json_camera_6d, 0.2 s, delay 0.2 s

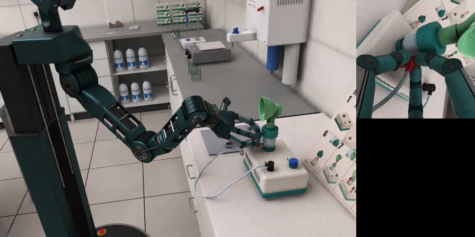R 250 59 1031, 92 37 14, 15 -1 -99, 9, tips 0 -17 151, 6 3 152, -13 7 151. Base. Camera 682, -7 -89 -46
{"arm": {"position": [0.250, 0.059, 1.031], "rotation": [0.360, -0.931, 0.066, 0.155, -0.010, -0.988], "gripper": 0.009, "thumb": [0.000, -0.017, 0.151], "index": [0.006, 0.003, 0.152], "middle": [-0.013, 0.007, 0.151]}, "base": [0.000, 0.000, 0.000]}

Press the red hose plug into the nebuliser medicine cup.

{"arm": {"position": [0.249, 0.058, 1.031], "rotation": [0.358, -0.931, 0.066, 0.152, -0.011, -0.988], "gripper": 0.013, "thumb": [0.000, -0.020, 0.151], "index": [0.008, 0.005, 0.152], "middle": [-0.015, 0.009, 0.151]}, "base": [0.000, 0.000, 0.000]}
